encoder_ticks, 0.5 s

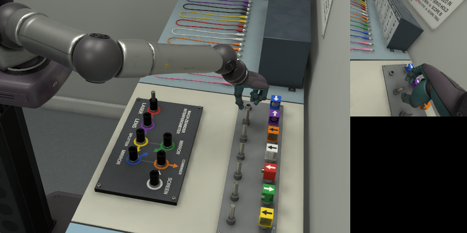R joints 32 80 69 82 -78 31 1, 664 150 93, 4 4 -100, 71 70 5, 33, tips 15 23 124, 24 71 125, 7 71 126, -10 40 66, -21 39 60. Torso joints 787. Base. Camera 679 -925 915, -16 75 -64, 98 22 0
2414,2964,2831,2978,1162,2397,2062,33,15,23,124,24,71,125,7,71,126,-10,40,66,-21,39,60,787,0,0,2048

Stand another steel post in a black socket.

2407,3005,2814,2961,1138,2376,2051,15,15,31,124,24,60,125,7,58,125,-10,40,65,-21,39,60,786,0,0,2048
